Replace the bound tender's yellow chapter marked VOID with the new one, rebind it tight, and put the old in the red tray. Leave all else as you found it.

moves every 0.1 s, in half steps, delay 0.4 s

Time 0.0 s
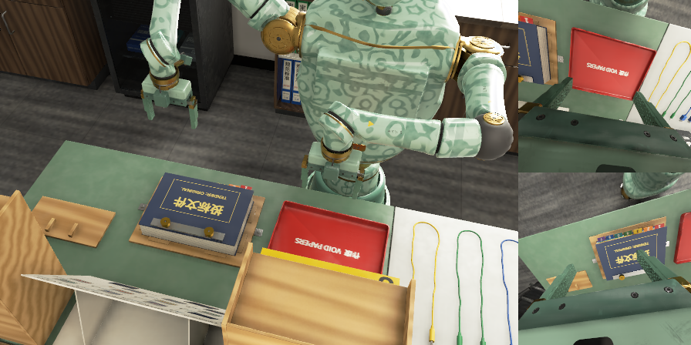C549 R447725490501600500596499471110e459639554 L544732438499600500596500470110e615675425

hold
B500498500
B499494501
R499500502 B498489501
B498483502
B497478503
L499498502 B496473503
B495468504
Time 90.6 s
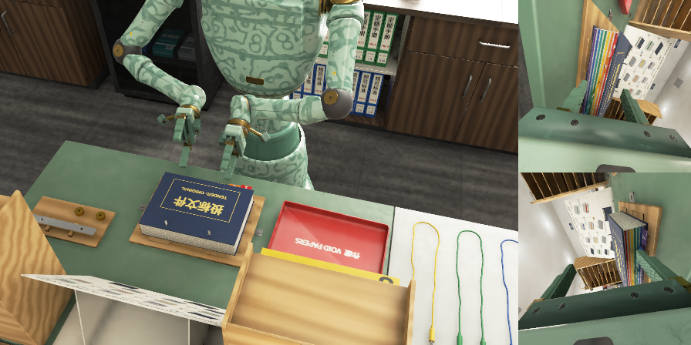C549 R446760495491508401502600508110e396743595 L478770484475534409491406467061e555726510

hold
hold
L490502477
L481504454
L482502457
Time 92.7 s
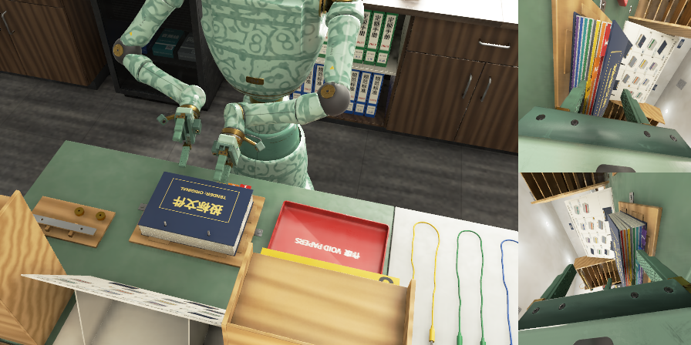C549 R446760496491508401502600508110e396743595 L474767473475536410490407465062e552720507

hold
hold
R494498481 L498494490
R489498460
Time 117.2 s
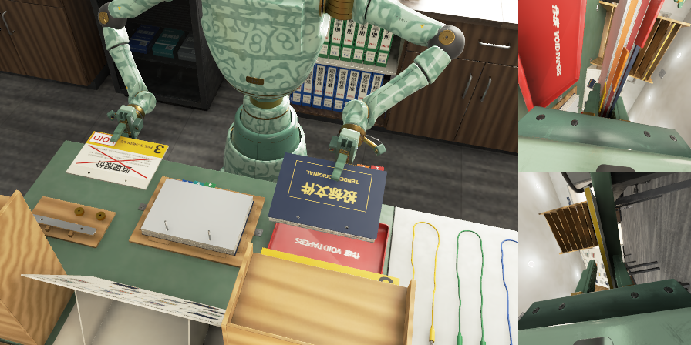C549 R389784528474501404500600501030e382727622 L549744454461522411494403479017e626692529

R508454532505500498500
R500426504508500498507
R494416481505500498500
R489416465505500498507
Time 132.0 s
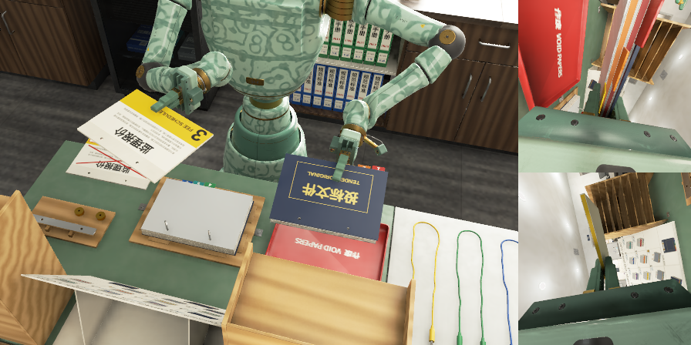C549 R439703475436500423501600500005e422737555 L550744454462524411493403477017e626692530

hold
hold
hold
R513540500503488499500
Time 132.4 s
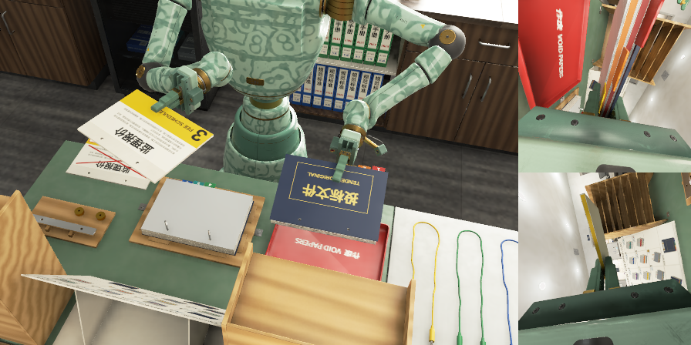C549 R439703475436500423501600500005e422737555 L550745454462526411492403475017e626692529

R528584499505478498500
R532600499506474497500
R532598499506474497500e467510532
R532598499506474497500e467504528
R532598499509474496500e472502523 L501494503
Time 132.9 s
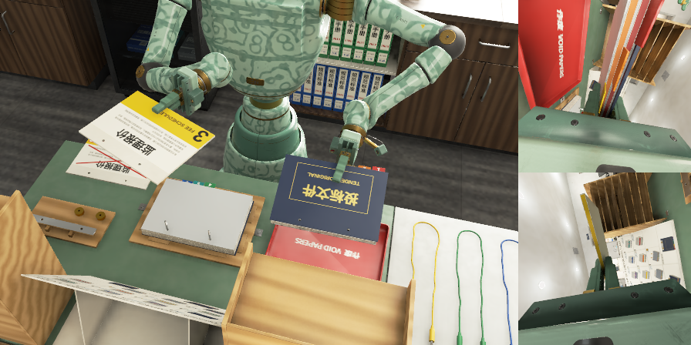C549 R442710475441502420501600502005e419739559 L550745454462525411493403476017e626692529

R531596501508476498500e478502520
R530592500508478498500e485502515
R529584497509484496500e499504506
R527570496508490498500
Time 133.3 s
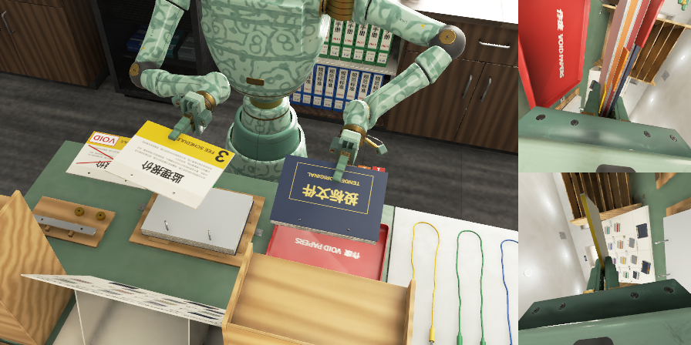C549 R449732474458508410503600507005e412741565 L550745454462525411493403476017e626692529

R517540498504496497500
hold
R501498503
hold
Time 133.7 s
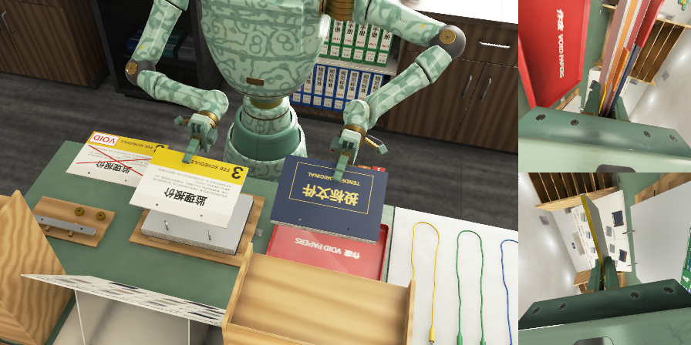C549 R455752474471515405504599515005e412742567 L550745454462525411493403476017e626692530

hold
hold
hold
hold
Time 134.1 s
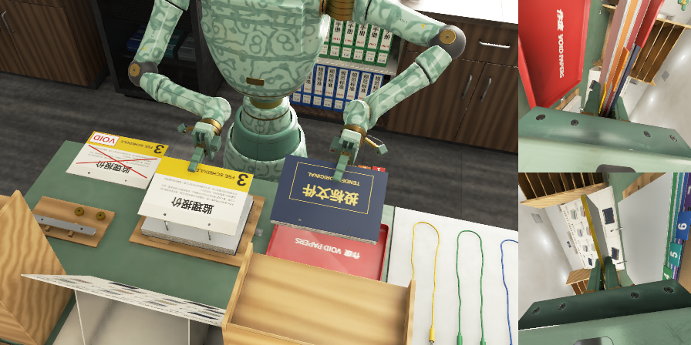C549 R457755473472517405505599516005e413743567 L550745454462525411493403476017e626692530

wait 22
R499506502496498500500
R496516503
R495522502493500501500
R496520503493500501500
R499514502495500502500
R499510502496500500500
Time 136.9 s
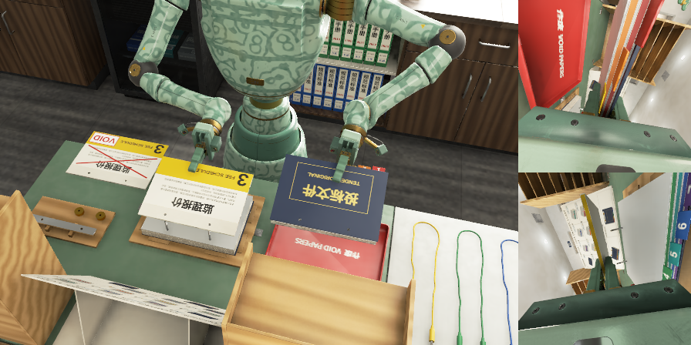C549 R457757473473516405505599515005e412743567 L550745454462525411493403476017e626692530

R501508503496500500500
R500508504495500502500
R500510504
R501510503
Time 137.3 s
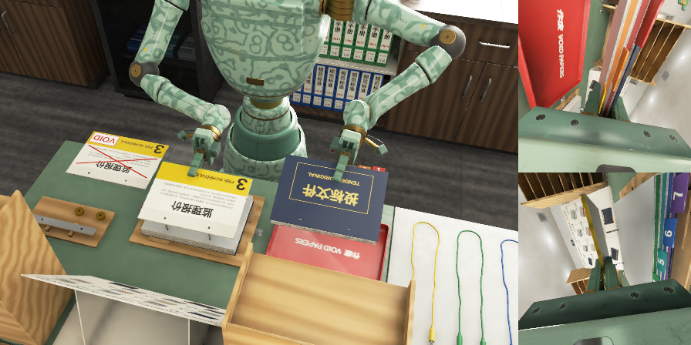C549 R456761473473512405504599511005e413744568 L550745454462525411493403476017e626692530

R499510502498500499500
R499508502
R499504502
hold
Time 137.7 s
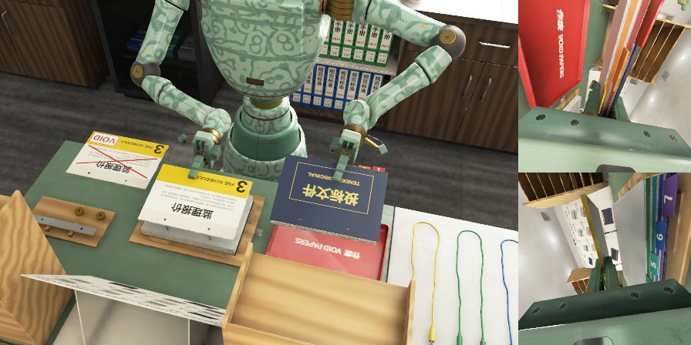C549 R456764473473509404503600509005e414745569 L550745454462525411493403476017e626692530

hold
hold
hold
hold
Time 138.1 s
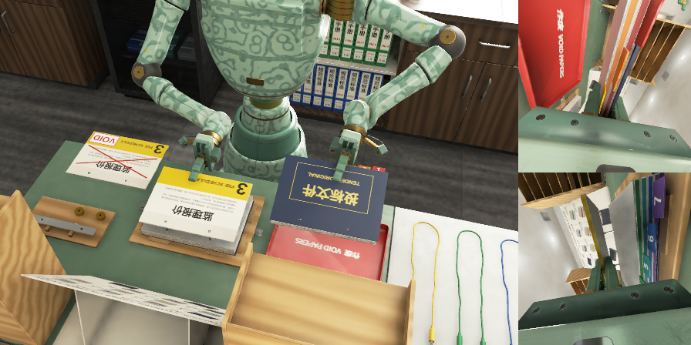C549 R456766473473509404503600509005e414745569 L550745454462525411493403476017e626692530

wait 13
R499508502505500498500
R499518502511500497500
R500516500509500496500
R500510500506500497500
R499504502
hold
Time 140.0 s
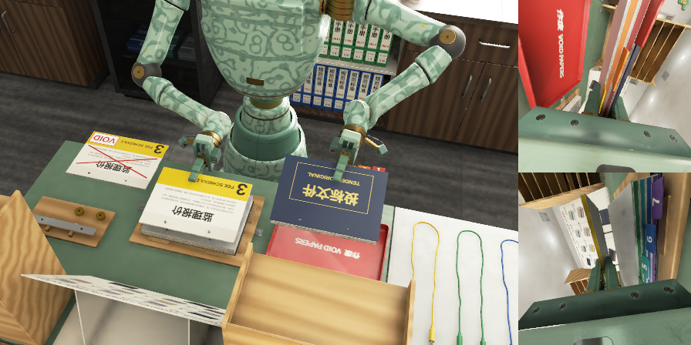C549 R456767473473513405504599512005e414745569 L550745454462525411493403476017e626692530

hold
hold
hold
hold
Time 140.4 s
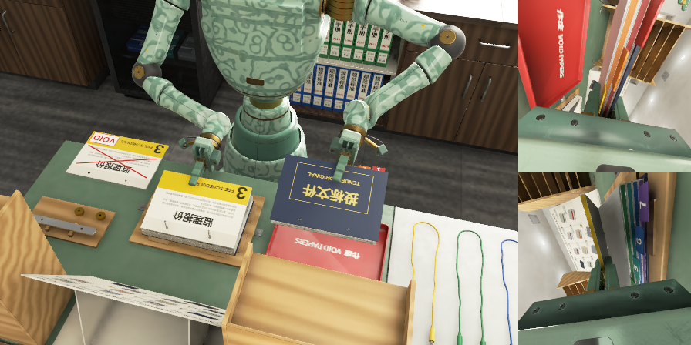C549 R456770473473518405506598517005e415745569 L550745454462525411493403476017e626692530

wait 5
R500488500500498500525e490490493
R504480497503496499531
R526486498508496498500
R553496499512498495504
R566502499516500495500
R564506502518500496500
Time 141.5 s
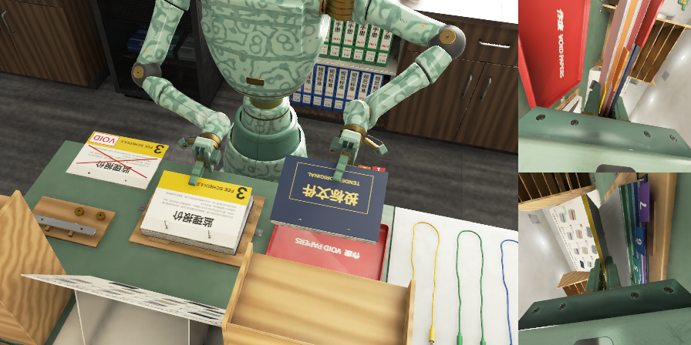C549 R456768473474518405506598517035e413744568 L550745454462525411493403476017e626692530

R553508507523500494500
R540508510527500492500e532502487
R522508509519500494500e518498491
R506508506e506500497
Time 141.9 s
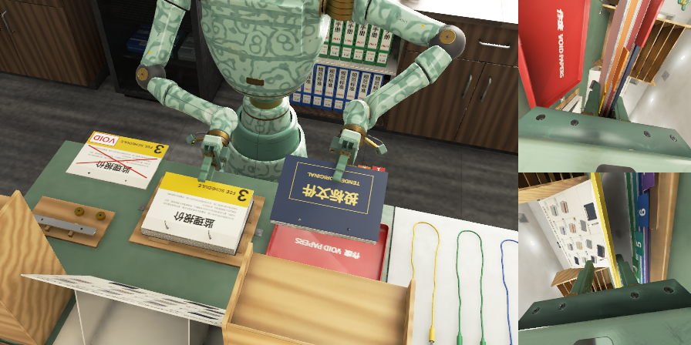C549 R467768472476529407508596528040e423746564 L550745454462525411493403476017e626692530

R501510503503500499500
R501508507
R504506531495500502500
R501498553490500502503
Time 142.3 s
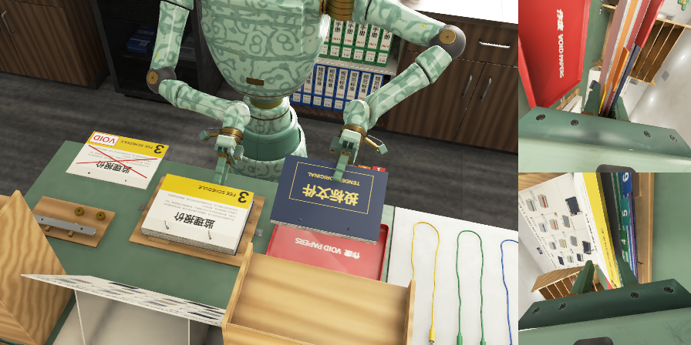C549 R474770473477544413512590542040e427746563 L550745454462525411493403476017e626692529

R468486556497500501500
R427478548508500498500e430494538 L491494504
R405476538514500494500e413480536 L453496507
R399474533518500496504e413470536 L410500511
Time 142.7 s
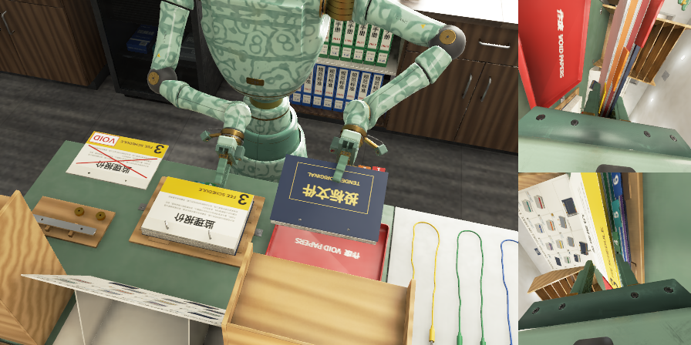C549 R475772478477542412511591540041e426749567 L550745454462525411493403476017e626692530

R397474532518502496500e416464535 L391502514
R397474532519502494500 L390502516
R398476530522500493500 L393502518495504502500
R396480526523500494503 L393500518e417530452
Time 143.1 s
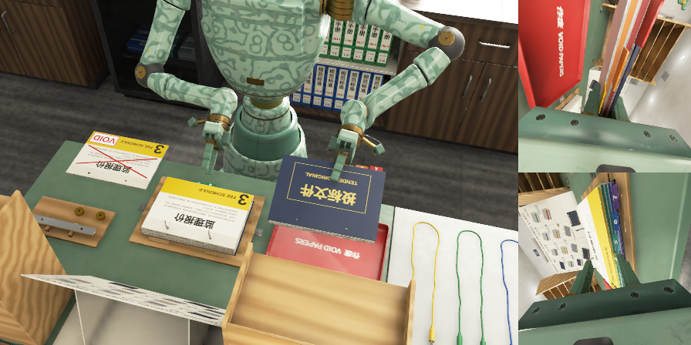C549 R460768488479548415513587547047e409746576 L544745455463525411493403476017e620694522

R391488522528502494500 L391500517e408528456
R391496514533502493500 L392500515496502503500e408532465
R396506508535502489500 L393502518e408534474
R400510506536504487500 L394502516e406532482
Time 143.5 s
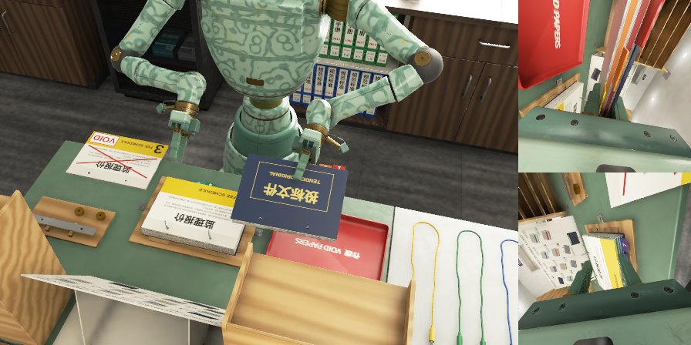C549 R438763494481562424517579559050e391735584 L520747457463524410493403477017e602700510

R401510504538504488500 L396502517e406530489
R403512503537502490500 L400502517e410528495
R406512502537502490500 L412506517e418526502
R406512502537502490500 L423510518e426522506
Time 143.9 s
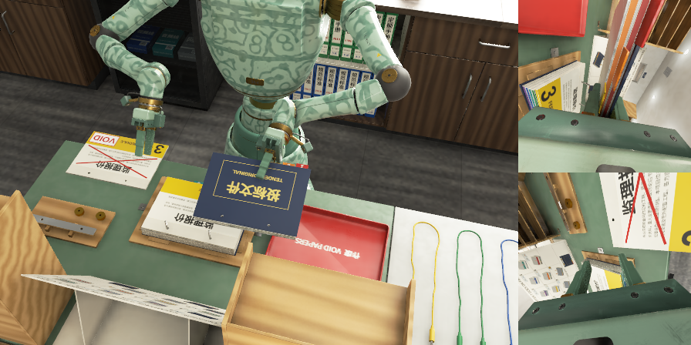C549 R414763497485580442522560577050e380721588 L496748460463524410493403477017e580707503

R408510503537502490500 L433512519495502502500e435522511
R410510504535504489500 L443514517e443520513
R410510504535504489500 L467508512
R414508504534502491500
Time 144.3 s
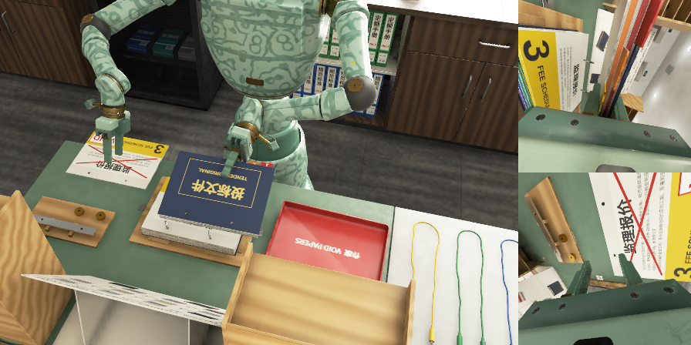C549 R393766496491594467527534590050e378715584 L475751463462524411493403476017e561713503

R448504504522500496500
R485500503
hold
hold
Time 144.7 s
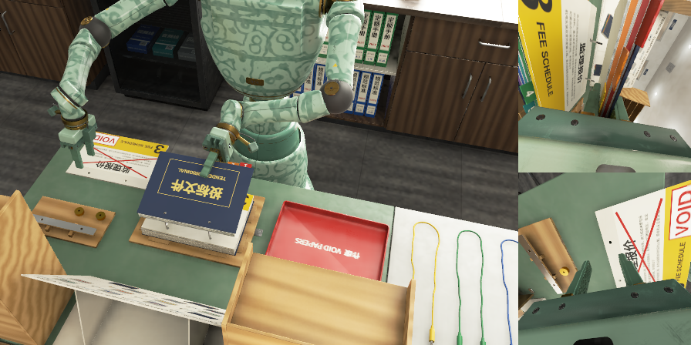C549 R372769497500600494530506595050e384711570 L465754466462524411493403477017e553716505

hold
hold
hold
R502500501 L501494503
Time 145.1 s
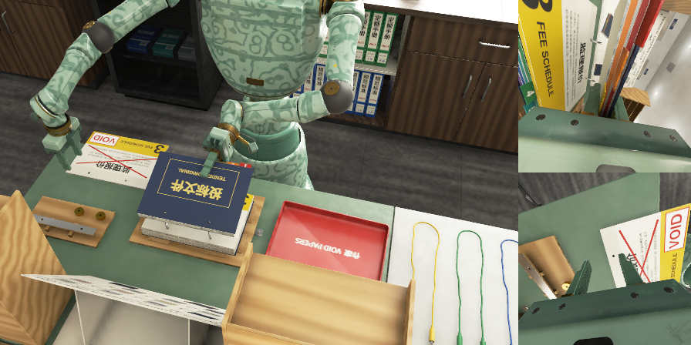C549 R368770497501600500530500595050e385711567 L465754466462524411493403477017e553716505

hold
R502498501
hold
hold
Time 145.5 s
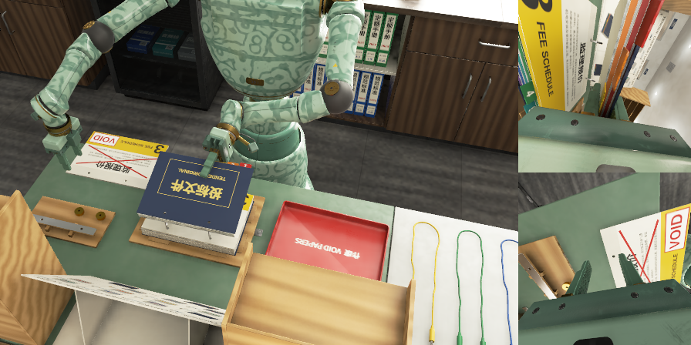C549 R368770497500600500530500595050e385711567 L465754466462524411493403477017e553716505

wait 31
L500498500496500503500
L499502497
L497502496496500503500
L498502499
L499506502496500503500
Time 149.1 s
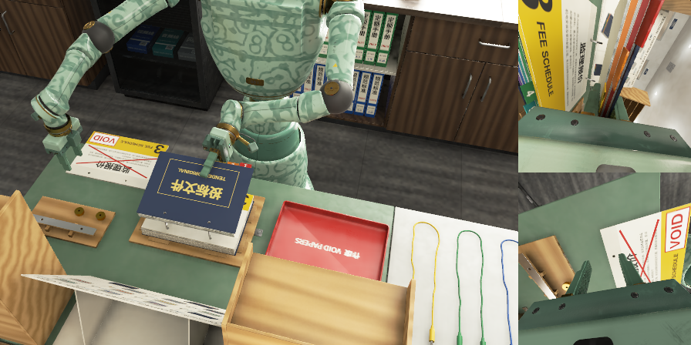C549 R368770497500600500530500595050e385711567 L465754466462524411493403477017e553716505

L499508502
L502508501
L502508501
L502508501
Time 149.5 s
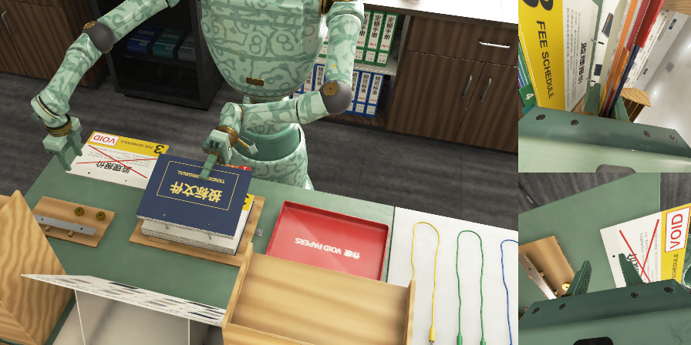C549 R368770497500600500530500595050e385711567 L464756465461523411494403478017e552717505

L501506503
hold
hold
hold
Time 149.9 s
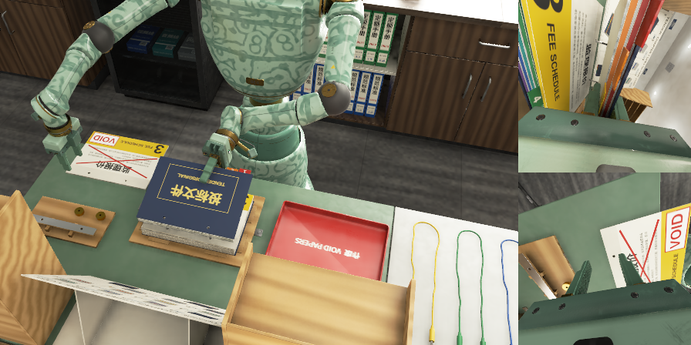C549 R368770497500600500530500595050e385711567 L464759465461523411494403478017e552718506

L502496501
hold
hold
hold
L501494503
